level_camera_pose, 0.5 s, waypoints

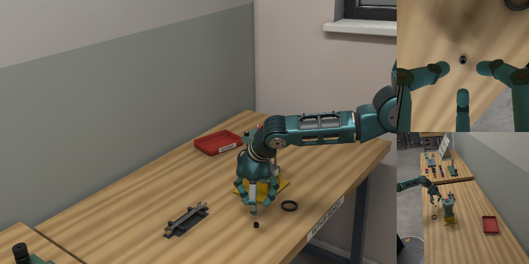R 108 655 971, 0 100 0, 72 0 -69, 42, tips 0 -29 152, 26 15 152, -26 15 152. Base. Camera 729, -3 41 91, 100 7 0
R527664493500600500572500431042t500500500i500500500m500500500 B500500500

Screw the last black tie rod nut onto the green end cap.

R527665492500600500574500433042i499499500m501499500
